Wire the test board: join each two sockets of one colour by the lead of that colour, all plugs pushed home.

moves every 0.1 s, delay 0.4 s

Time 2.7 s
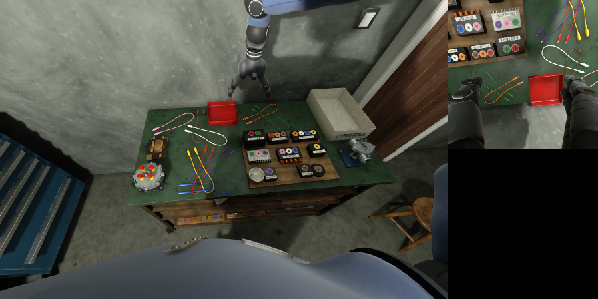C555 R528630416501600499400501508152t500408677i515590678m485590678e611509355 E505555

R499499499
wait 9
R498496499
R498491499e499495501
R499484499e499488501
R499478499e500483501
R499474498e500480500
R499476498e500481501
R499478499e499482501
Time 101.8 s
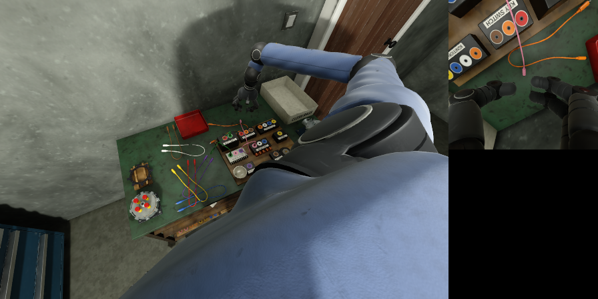C558 R530699444493600505402492517023t500477658i515522660m485522660e620593381 E461558

hold
hold
hold
R499506495494502500500e488503505
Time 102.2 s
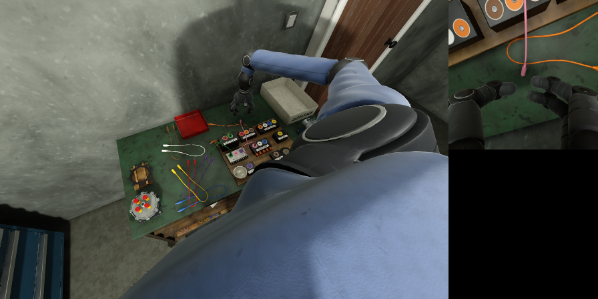C558 R528713450500600499400500497023t500477658i515522660m485522660e610597386 E461558

R500513491488503500500e478503511
R500516489483504500500e468504515
R500518489480505500500e457506519
R500519491482504501500e455507518
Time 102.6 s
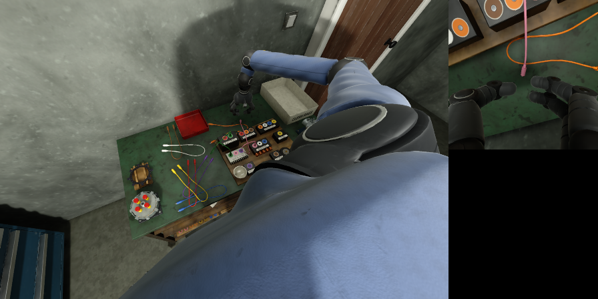C558 R527713451500600500400500497023t500477658i515522660m485522660e609597386 E461558

R499519492486503500500e458507514
R500516492492502500500e471505509
R500511494e484503505
R501504497
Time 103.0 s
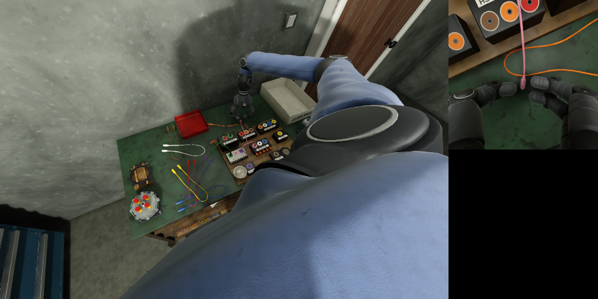C558 R528720447499598480400500502023t500477658i515522660m485522660e597598392 E461558

hold
R500499498
hold
hold
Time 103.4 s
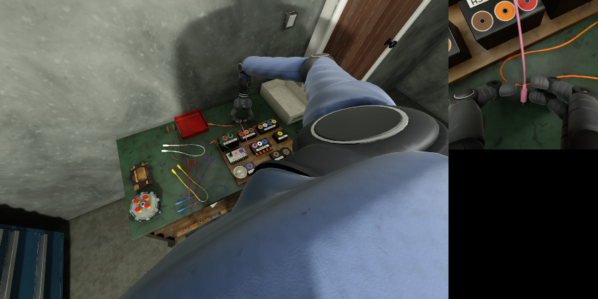C558 R528728443497593462400500507023t500477658i515522660m485522660e587599395 E461558

hold
hold
hold
hold
R500498498
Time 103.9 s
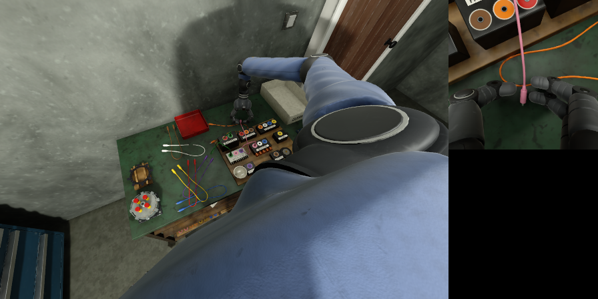C558 R528729443497593462400500507023t500477658i515522660m485522660e587600396 E461558

hold
hold
R499497498
R498497499e492498503
R499497499
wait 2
Rt500505500i500495500m500495500
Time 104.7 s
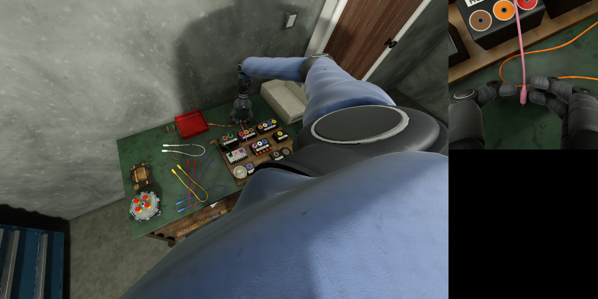C558 R527729443497593463400500507023t500477658i515522660m485522660e587599396 E461558

hold
Rt500505500i500495500m500495500
Rt500503500i500495500m500495500
Rt500503500i500495500m500495500
Rt500503500i500495500m500495500
